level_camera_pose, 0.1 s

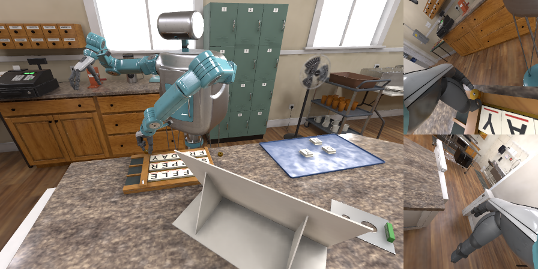R -578 228 947, 0 100 0, -57 0 -82, 96, tips 15 -12 123, 21 106 124, 4 106 125. L -266 487 742, 0 100 0, 81 0 -59, 18, tips 15 -24 124, 15 -69 125, 7 -44 69. Base. Camera 542, 0 48 88, 100 1 0
R355557487500600500443500418096t500500500i500500500m500500500 L433622436500600500581500441018t500500500i500500500m500500500 B500500500

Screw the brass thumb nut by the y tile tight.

L434622436500600500585500447019i500499501m500500502
